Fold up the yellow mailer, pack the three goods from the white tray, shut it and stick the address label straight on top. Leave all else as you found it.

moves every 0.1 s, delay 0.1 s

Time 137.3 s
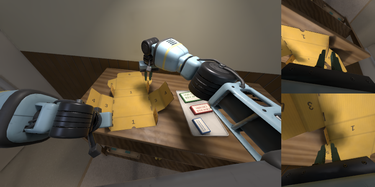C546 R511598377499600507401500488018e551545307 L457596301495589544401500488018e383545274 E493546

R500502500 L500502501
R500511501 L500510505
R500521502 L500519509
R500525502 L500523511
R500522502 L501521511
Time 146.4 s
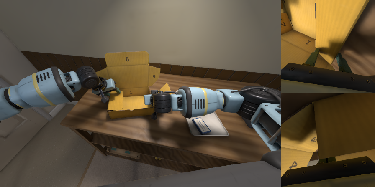C546 R515610350491566574401500488002e594562299 L457604352522587544405528491057e388551277 E493546

L501501501
hold
hold
L503504499499500509508
L504507498498499518509
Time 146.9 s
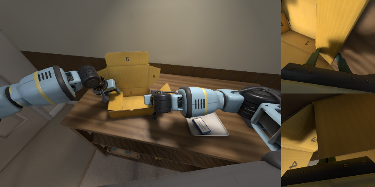C546 R515610350491566574401500488002e595562299 L457604352519588543404525491054e388550278 E493546

L504509498498499519500
L500509500498500515491
L498512501498500510500
L499515501499500506490
L496517500499500505500
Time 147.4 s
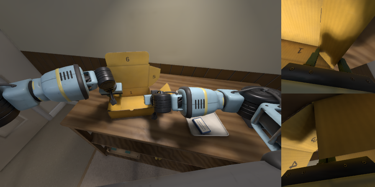C546 R515610350491566575401500488002e595562299 L457608352493591540401497489048e399548284 E493546

L497517500499501504490
L495515500
L497515499500500500491
L497510500
L499508500500500499490
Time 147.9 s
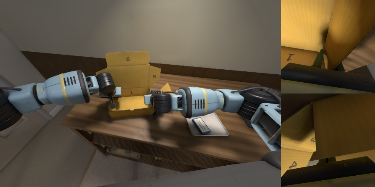C546 R515610350491566575401500489002e595562299 L454614351490591541401494489029e399550284 E493546

L498506500500500497490
L499505500500500495490
L497503500500500496490
L498501500500500498494e496497498
L498500500499500502495
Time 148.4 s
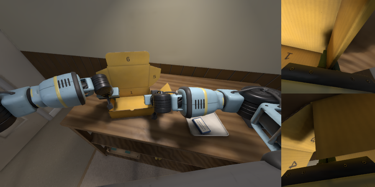C546 R515610350492566575401500489002e595562299 L453615351496591541401501489010e395552282 E493546

L500499501499500504500
hold
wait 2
L500501501499500502500
hold
hold
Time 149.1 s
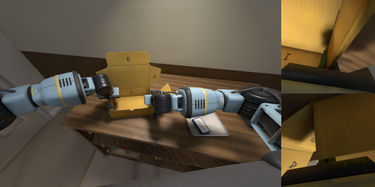C546 R515610350491566575401500489002e595562299 L453615351493591541401498489008e396551282 E493546

L498505504502500502500
L497509507504500502500
L496513507504500503500
L496518505
L496524504
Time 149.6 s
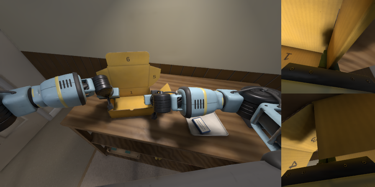C546 R515610351492566575401500489002e594562300 L452615352494590544400499490009e395552283 E493546

L496529503
L496530503
L496529503499499503509
hold
L496527503500499502509
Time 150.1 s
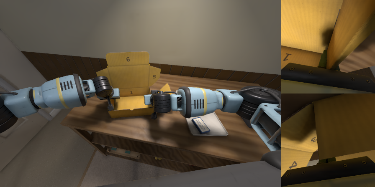C546 R515610351492566575401500489002e594562300 L452617353494590544401498490010e395553283 E493546

hold
hold
hold
hold
R497509500498499500500 L495524504502499504516
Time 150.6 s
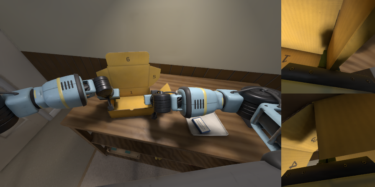C546 R515610351491566575401500489002e594562300 L452617352494590543401498490010e396553283 E493546

L494525504502499506521
L494525504502499508500
L493525504502499508500
hold
hold
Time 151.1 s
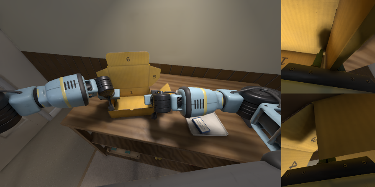C546 R515610351492566575401500489002e594562300 L451617352489590543401492491031e397552284 E493546

R497509500498499500530 L499517505503499500487
R497508500 L502509506503500496479e497502498
R500498500 L501507506503499497500
R503484499 L497506505
R507468497497500501500 L497506503503499502497
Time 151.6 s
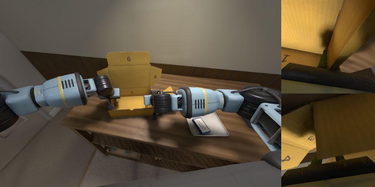C546 R515609349491567574401500488032e594562299 L453617352494590543400497491011e397552282 E493546

R512461495492500501500e515473498
R520463495484500502500 L497506502502499502495
R526468495477500503500
R530472495475500504500
R532475497477499505500
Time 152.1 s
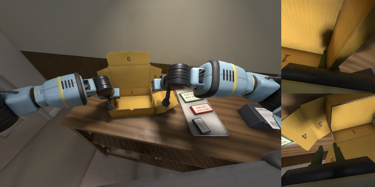C546 R524589346487583554401492489032e604549296 L453617353495590543400498492009e396552282 E493546

R524485501486499504500
R510497502495500502500
hold
hold
R500500501 L500501501500500500500
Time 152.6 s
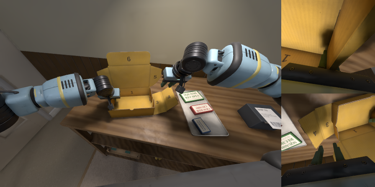C546 R532584345482590539402485490032e611545292 L453617353495590543400498492009e396552282 E493546

hold
hold
hold
hold
R509505498499501500500 L499503500
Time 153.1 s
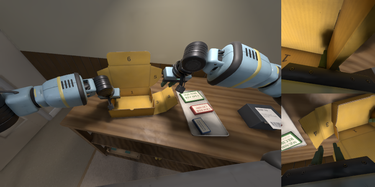C546 R532584345482590539402485490032e610545292 L453617353495590543400499492009e396552282 E493546

R520509497497501500500 L499506500
R532510502497501502500
R539510510498501506500
R541510517498501509500
R538510520499500510500
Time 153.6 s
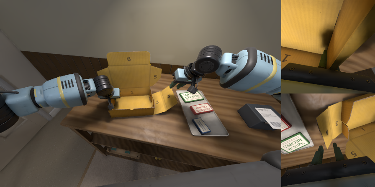C546 R547588347478591536403479493032e619547285 L453617353495590543400499492009e396552282 E493546

R528520520500500512500
R518531519500501513500e510511487
R507538516501501512500
R497536512501501511503
R481519505501500509500 L499507500
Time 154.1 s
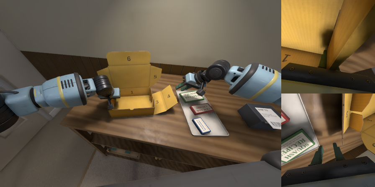C546 R558602357459583537410458494032e627553276 L453616353495590543400499492009e396552282 E493546

R467498499500500507500
R461488497500500506500
R460488497499500506507
R461493497499500511500e490504509
R460498497498500517505e492510505
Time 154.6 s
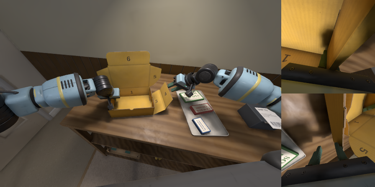C546 R540600357447576537417445494042e622557280 L453616353495590543400499492009e396552282 E493546

R466502498498500518500e493514503
R467505498499499515500e492515504
R469506498500499508500
R471507498500500502497
R473507498500500496500
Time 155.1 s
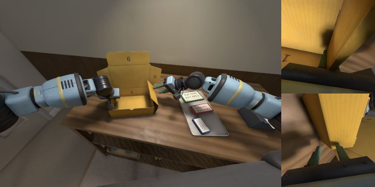C546 R522601355430561536433426495046e617564283 L453617353495590543400499492009e396552282 E493546

R476507498500500490505
R481507499501500480500
R486509499502500471507
R491508501503500468500e464478527
R495507502503500470500e462477525
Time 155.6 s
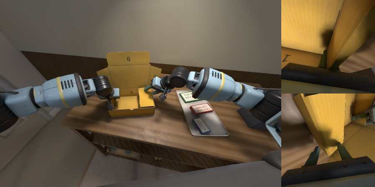C546 R511604354457582538410456493057e601558296 L453617353495590544400498492009e396552282 E493546

R499504502502501481500e476487514
hold
hold
R501501501500500499500
hold
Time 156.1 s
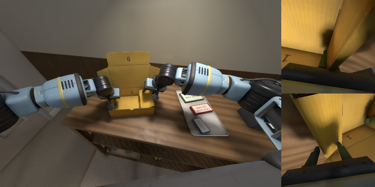C546 R511605354471587539404471493057e595555300 L453617353495590544400499492009e396552282 E493546

hold
R498504502500500490506
R496507502501500481500
R495509502502500480500
R498510502502500484492
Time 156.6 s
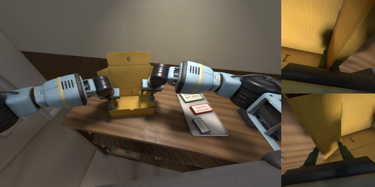C546 R509607355490591540401492492063e586553304 L453617353495590544400499492009e396552282 E493546

R502512501501500490500
R504514501500500494489
R505515501500500495500
R504516501500500496490
R505514502500500497500e499502500
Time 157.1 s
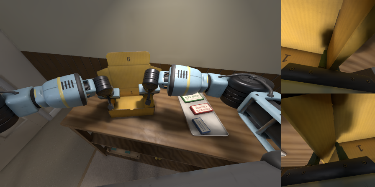C546 R511613355502591541400506493039e581553305 L453617353495590544400498492009e396552282 E493546

R503512500499499499490
R503509500499500501492
R501506500500500502490
R502503501500500504490
R503501501499500506490
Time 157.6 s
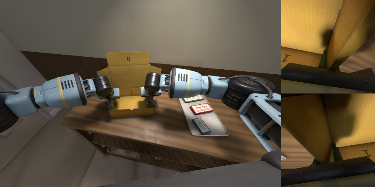C546 R514617355501591541400505493019e582555304 L453617353495590544400498491009e396552282 E493546

R502500501499500505492
R503498501500500503492
R501497501500499499495
R500497501500499496495
R500498500500499497500
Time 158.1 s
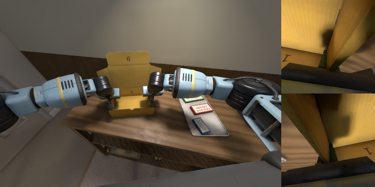C546 R515616355498591541400501493008e586555303 L453617353496590544400499491009e396552282 E493546

hold
hold
R501504504503500499509
R501508507505499499500
R502512507505500498500
R502516504503501498509
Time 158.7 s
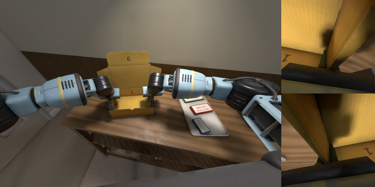C546 R515617356497590543400501492009e586556303 L453617353495590544400499491009e396552283 E493546

R502521503
R502525502
R502524502
hold
hold
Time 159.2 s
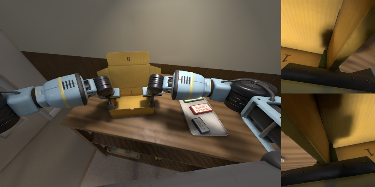C546 R515619357497590544400501492010e585557304 L453617354495590544400499490009e396553283 E493546

R502522503
R503524503503500497516e496506500
R504526503503500495500
R505527504503500493513
R505527504504501493500
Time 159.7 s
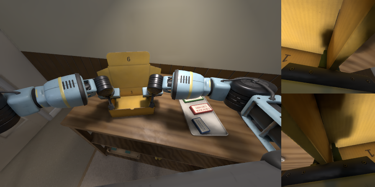C546 R515619357499590543400503492026e585556304 L453617354495590544400499490009e397553283 E493546

R505526504504501494500
hold
hold
R499513505503500503504 L500505502500501500525
R496500506502500508500 L499501504501501499500
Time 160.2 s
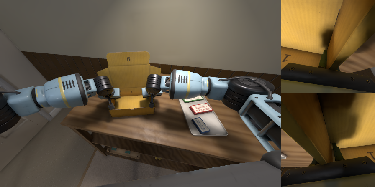C546 R516619357503590543401508491030e583556305 L453617354495590544400499490009e397553284 E493546

R498488505502500507500 L499491503500501499500
R500475500501500502500 L500479498498500500500
R502459491498500500500e505476501 L500460491496500500500
R505449485494501499500 L498449487494501499500
R511448482492504499500 L495446486493505498500e488471493
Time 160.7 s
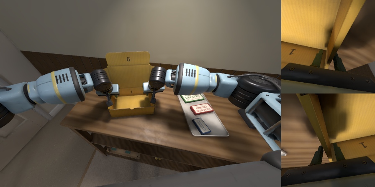C546 R515605355496592540400499491034e588547303 L453604351496592540400500491034e394544281 E493546

R519455480490509501512 L490450486494511498500e484473489
R536473483491519503500 L480455490498521497500
R551492487492528504518 L473461495501530496497
R557507496492532505500e533504484 L469469498503534495500
R558511507493533505514e531504483 L469473500505535494500
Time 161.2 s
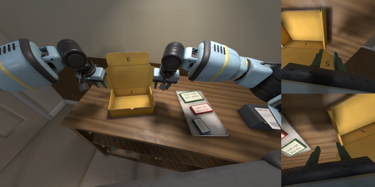C546 R533589346501597525403495523059e602543297 L443579345514593534404505527031e380537271 E493546

R557514513493533505500e526506484 L471477502505535494500
R554514514493532505514e521506486 L475480504505535495495
R554515515493532504500 L482485508505535495500
R553516515494532504509 L489491512505535495497
R549519512494531504500 L500499519505533495500
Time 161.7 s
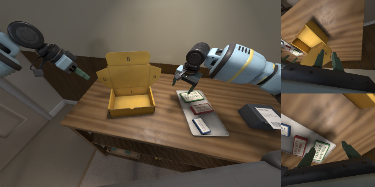C546 R561595352504599512431494572087e612545291 L431568347542588524437509577026e375538266 E493546

R546523509494529504500 L508507524505531495500e533503529
R537522507496524503500 L512510523505527496500
R529520505497519502500 L510508520504521497500
R515513502498512502500 L506506512502512499500
R505504501 L502502505501505500500
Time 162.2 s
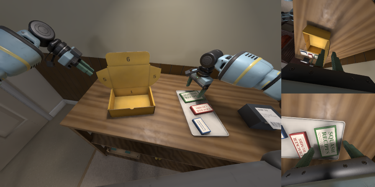C546 R584607356500600501475500597096e616550287 L434570357557582503486505599023e392541280 E493546

hold
R500500499
R500501500
R500510499
R499522497
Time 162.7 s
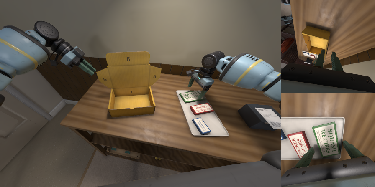C546 R585608357499600500479500598096e617551286 L434570359557582502491504599023e396540282 E493546

R499526497
R499523498e499506500
R500514497
R501506494 L500501500
R501503494
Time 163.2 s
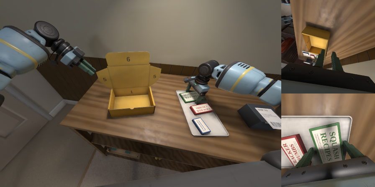C546 R585618355500600500479500598096e617554286 L434570359557582502491504599023e396540282 E493546

R501505498
R500505500
hold
hold
R500503500500500500497
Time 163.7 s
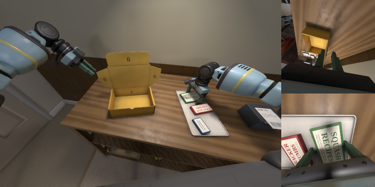C546 R585620354500600500479500598096e618554285 L434571359557582502491504599023e396540282 E493546

hold
R500503501501500500497
hold
R500503501501500500497
hold
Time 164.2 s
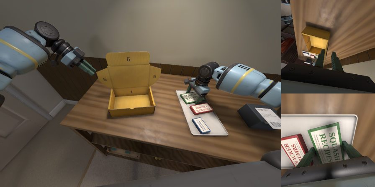C546 R585620354500600499479501598090e617554285 L434571359557582502491504599023e396540282 E493546

R500503500501500500497
hold
R500503500501500500497
hold
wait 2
R499492500500499500500
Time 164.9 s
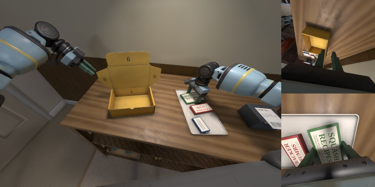C546 R585620354500600500479500598083e617554285 L434571359557582502491504599023e396540282 E493546

R495479500500497500500
R484465499501489500500
R472459496501480500500
R463461494501475500500e491484510
R457468492500474499500e486485513
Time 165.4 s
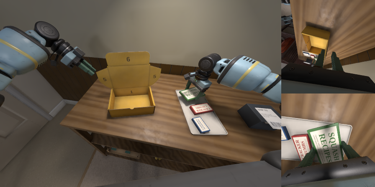C546 R578607353499600500463500593083e617550287 L434570359557582502491504599023e396540282 E493546

R453479490499474499500e482490515
R449487488500473500500
R448496487500473500500
R447499487500474500500
R446500487499475500500
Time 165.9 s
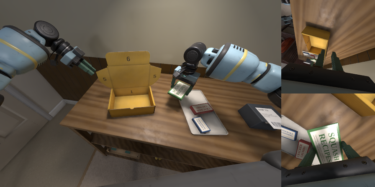C546 R552596347500600500422500563083e607545294 L434570359557582502491504599023e396540282 E493546

R447500489500475500500e467498517
R446501491500474500500e464497516
R446501493500475500500
R445502496500476500500
R446502498500479500500
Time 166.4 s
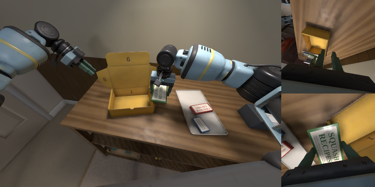C546 R522596342500600500402500519083e588546303 L434570359557582502491504599023e396540282 E493546

R446501498500484500500
R445501498500488500500e450497506
R446501498500493500500e451496502
R448501498e450498499
R457501498
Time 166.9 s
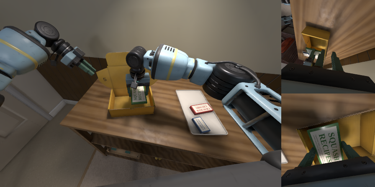C546 R492597341500600499400500491083e561545307 L434570359557582502491504599023e396540282 E493546

R469501499
R485500500501500501500
R496500500
hold
hold
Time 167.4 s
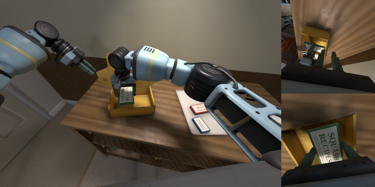C546 R478598341500600500400500491083e547545306 L434570359557582502491504599023e396540282 E493546

hold
hold
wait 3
R499516501
R498532502
R497543501
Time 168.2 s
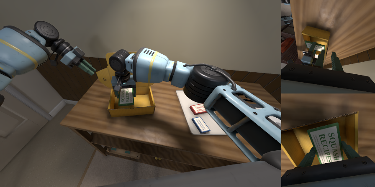C546 R478603341500600500400500491083e547547306 L434570359557582502491504599023e396540282 E493546

R498544501e495520497
R499533500
R500519501500500500510
R500508500
R500502500
